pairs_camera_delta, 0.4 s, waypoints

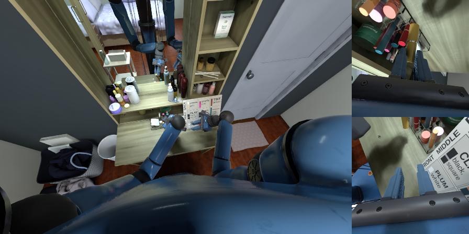R 118 62 786, -69 27 67, 13 -87 48, 29. L -72 43 803, -37 7 93, -54 79 -27, 19. Base. Camera 828, 0 -53 -85

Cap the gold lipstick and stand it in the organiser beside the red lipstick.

R: position x=+93 y=-15 z=-4 rotation rx=+13.4 ry=+5.6 rz=+6.7 | L: position x=+44 y=-37 z=+22 rotation rx=+2.1 ry=-17.8 rz=+8.6 grip=-18 | base forward=+0 left=+0 turn_left=+0.0
